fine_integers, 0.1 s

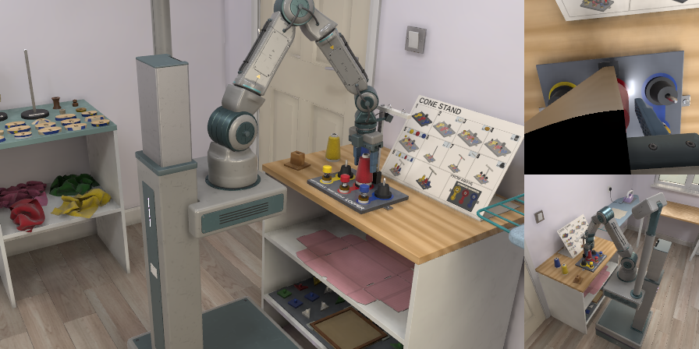R 493 -103 847, 9 0 -100, -1 -100 0, 64. Base. Camera -706 -1329 1524, 50 77 -39, 84 -54 1
49306,-10299,84672,-31380,159,-1471,6353,0,0,0

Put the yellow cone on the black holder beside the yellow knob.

49266,-10101,87362,-31379,157,-1470,6354,-4,1,2
